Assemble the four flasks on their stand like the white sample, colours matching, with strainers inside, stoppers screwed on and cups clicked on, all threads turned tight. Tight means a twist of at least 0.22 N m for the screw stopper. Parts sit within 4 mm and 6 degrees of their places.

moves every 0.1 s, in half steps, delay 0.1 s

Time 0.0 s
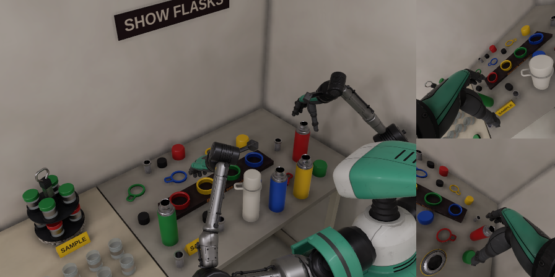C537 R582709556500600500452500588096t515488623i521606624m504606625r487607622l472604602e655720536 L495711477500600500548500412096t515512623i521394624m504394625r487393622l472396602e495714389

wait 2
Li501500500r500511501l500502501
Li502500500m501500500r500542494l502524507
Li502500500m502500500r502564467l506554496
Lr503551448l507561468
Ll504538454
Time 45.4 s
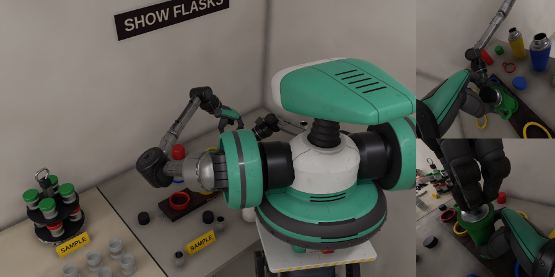C537 R514754556461570440416500555052t515512625i524578625m506580625r491541557l479540552e604705509 L514725555500600498405499470034t516478624i523428625m506430625r490457556l478458551e456694479

Rr499501499l500501499 L501506498500614500500
L501504498500590500500
L501504498498548501500t501477494i499512497m500509497
Rr500502499l500501500
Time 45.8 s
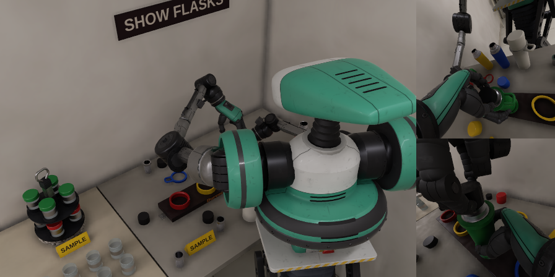C537 R514754556461570440416500555052t516512625i524579625m506580625r490542556l478541551e604706509 L514725555499600499410500543034t516478624i523429625m506430625r490457556l478458551e469690493

hold
hold
L498504499500500500500t500488498i499506499m500504499
L498504499500498500500t501500500i499500500m500501500
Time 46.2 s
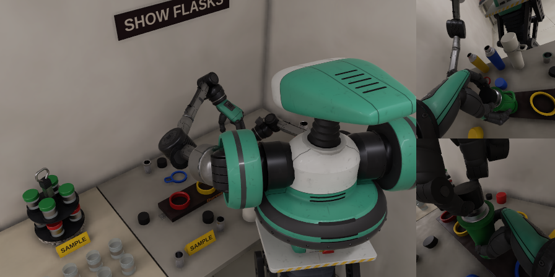C537 R514754556461570440416500555052t516512625i524578625m506580625r490543556l478542551e604706509 L514725555498600498412499548034t516479624i523429625m506430625r490457556l478458551e470689494

L498504499500496500500t500501500i500499500m500499500
L498504499500488500500t500501500i500498500m500498500
L498502499502452501500t500501500i500498500m500498500
L499500498504412499500t501502500i500497500m500498500
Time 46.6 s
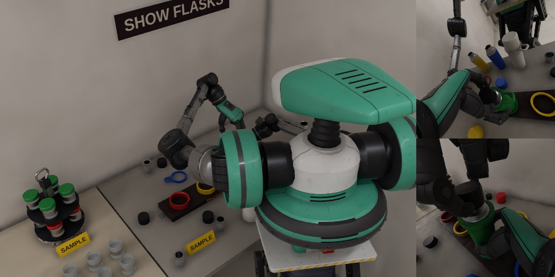C537 R514754556461570440416500555052t515512625i524579625m506580625r490543556l478542551e604705509 L514726555498600498409499541039t515481624i523427625m506427625r490457556l478458551e467691491

L499496498505390497500t501508500i500493500m500492500r500502503l500501503e425522417
L499496498503386497500t500506500m500491500r500501503
Rt500536491m500482495 L501496498502386499500r500502506l501502506
L504496501502386499500i501498500m500498500r500500504l500501503
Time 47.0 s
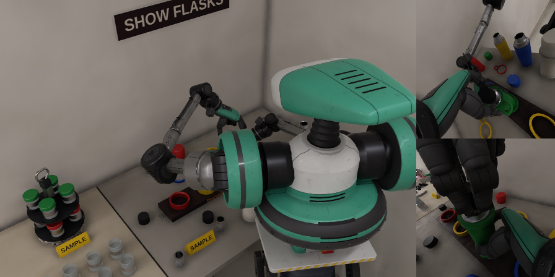C537 R514754556461570440416501555052t515512625i524579625m506580625r490543556l478542551e604706509 L514725555499600499403499477051t516487625i523421625m506421625r490458558l478459553e456694479

L504496501502386499500m500501500r500501503l500500503
L502498501501388498500r500500502l500500502
L500500500501386498500r500500502
L499500502500386500500t500497500i500503500m500502500r500501503l501501503
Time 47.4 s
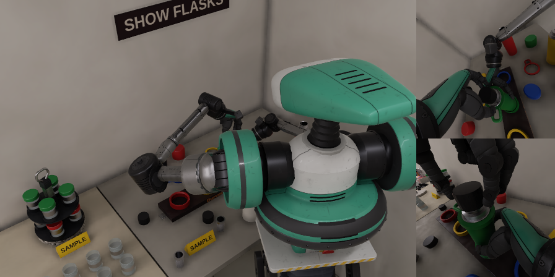C537 R514754556461570440416501555052t515512625i524579625m506580625r490543556l478542551e604706509 L514725555500600500449500414054t515488624i524419625m506419625r490459563l478460557e450694470

L499498502500386500500t500495500i500505500m500505500l501501502
L501498502500392500500i500505500
L500500500499422502500t500495500i500505500m500504500r500500501
L500500500499458502500t500496500i500505500m500504500
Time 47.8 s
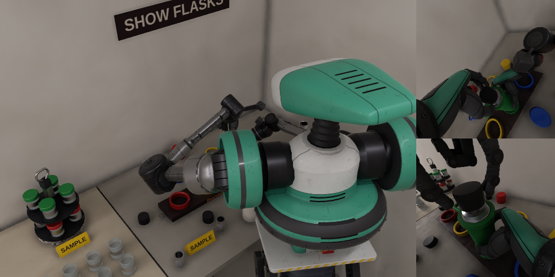C537 R514754556461570440416501555052t515512625i524579625m506580625r490543556l478542551e604706509 L514725555501600500526500403046t515484624i524423625m506423625r490460566l479461560e458699476

L500500500499484502500t500496500i500505500m500504500
Lt500496500i500505500m500504500
Lt500501500i499500500m500504500
L500500500498504501500t500501500m500504501
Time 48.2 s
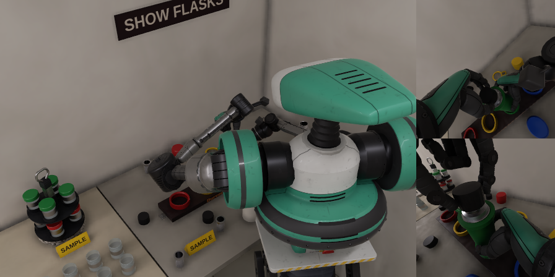C537 R514754556461570440416501555052t515512625i524578625m506580625r490543556l478542551e604706509 L514725555500600500544500410038t515480625i524428626m506428625r490460566l479461560e462701480

L500500500500512500500t500498499i500502499m501500500
L500500500500526500500t500489498i500507499m500503499r500500499l500500499
L501502498500560500500t501485498i500508499m500505498r500500497l501500497
L501502498498594499500t501484497i499509499m500507498
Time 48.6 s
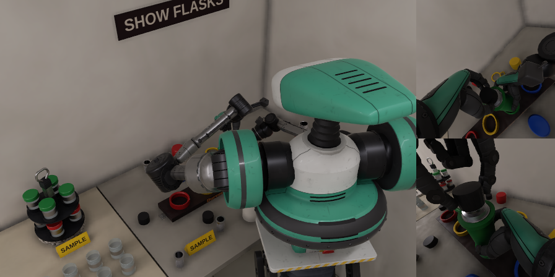C537 R514754556461570440416501555052t515512625i524578625m506580625r490543556l478542551e604706509 L514725555500600500536500407037t515480624i524428625m506429625r490460566l479461560e460700478

L501502498498612499500t501483496i498510498m500508497r500500497l501499497
L501502498500614500500t501482496i498512498m500509497r500500497l501499497
L501502498501614498500t501480495i498513497m500510497
L500500500499614498500t501478495r500500497l500500498
